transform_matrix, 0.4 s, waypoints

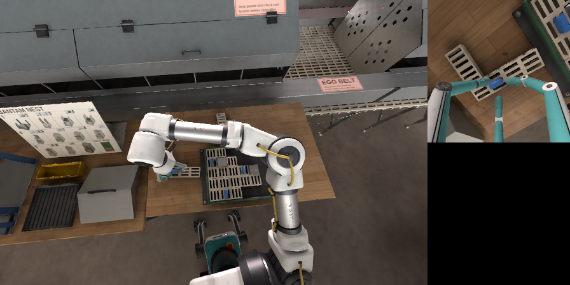R 568 136 76, 2 2 -100, -96 -28 -3, 37, tips 0 -25 200, 21 12 199, -21 13 200. Base. Camera 414 -14 720, 35 -8 -93, -22 -98 0
matrix: 0.278 -0.960 0.024 0.568 -0.961 -0.277 0.022 0.136 -0.015 -0.029 -0.999 0.076; gripper: 0.037; thumb: 0.000 -0.025 0.200; index: 0.021 0.012 0.199; middle: -0.021 0.013 0.200
base: 0.000 0.000 0.000

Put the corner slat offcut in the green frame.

matrix: 0.294 -0.956 0.000 0.566 -0.956 -0.294 0.001 0.141 -0.001 0.000 -1.000 0.033
base: 0.000 -0.001 0.001
